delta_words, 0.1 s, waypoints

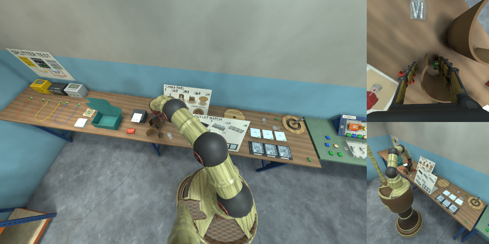R -218 1004 556, -2 100 -2, -81 -3 -59, 62. Base. Camera 1882, 0 87 50, 100 0 0

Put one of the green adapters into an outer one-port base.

R left 6 up 3 near 5 tipaway 0 open 1 B500500500
